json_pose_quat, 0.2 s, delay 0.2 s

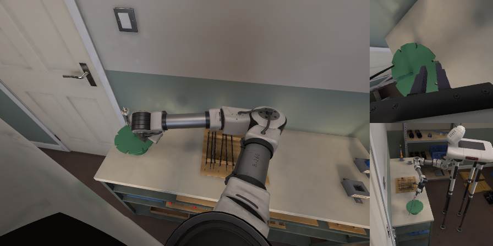R 537 392 161, 36 32 -88, 4 -94 -33, 20. Base. Head 30 47. Camera 239 40 708, 59 34 -73, 50 -87 0
{"arm": {"position": [0.537, 0.392, 0.161], "rotation": [0.168, -0.968, 0.012, -0.184], "gripper": 0.020}, "base": [0.000, 0.000, 0.000], "head": [0.525, 0.821]}

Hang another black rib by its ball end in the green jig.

{"arm": {"position": [0.624, 0.314, 0.124], "rotation": [0.113, -0.989, -0.061, -0.069], "gripper": 0.022}}
